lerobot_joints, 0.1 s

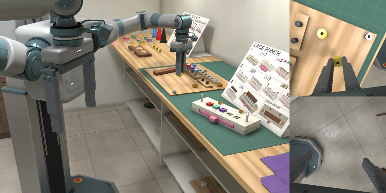R joints -2 116 21 119 -58 92 -145, 400 -450 1072, 0 0 -100, 0 -100 0, 128. L joints 97 86 -90 123 -86 96 15, 420 488 886, -1 1 -100, -39 -92 -1, 21. Torso joints 587. Base. Camera 774 -987 1382, -32 86 -39, 94 35 0
{"right_j1.pos": -1.7, "right_j2.pos": 116.1, "right_j3.pos": 20.9, "right_j4.pos": 118.8, "right_j5.pos": -58.2, "right_j6.pos": 92.5, "right_j7.pos": -145.2, "right_grip.pos": 100, "left_j1.pos": 97.3, "left_j2.pos": 85.8, "left_j3.pos": -90.2, "left_j4.pos": 123.1, "left_j5.pos": -85.9, "left_j6.pos": 96.1, "left_j7.pos": 14.9, "left_grip.pos": 16, "t1.pos": 586.7, "forward.pos": 0.0, "left.pos": 0.0, "turn_left.pos": 0.0}

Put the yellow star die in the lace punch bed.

{"right_j1.pos": -1.6, "right_j2.pos": 116.1, "right_j3.pos": 20.9, "right_j4.pos": 118.8, "right_j5.pos": -58.1, "right_j6.pos": 92.5, "right_j7.pos": -145.2, "right_grip.pos": 100, "left_j1.pos": 98.7, "left_j2.pos": 76.5, "left_j3.pos": -91.8, "left_j4.pos": 120.7, "left_j5.pos": -84.9, "left_j6.pos": 94.5, "left_j7.pos": 19.8, "left_grip.pos": 0, "t1.pos": 586.5, "forward.pos": 0.0, "left.pos": 0.0, "turn_left.pos": 0.0}
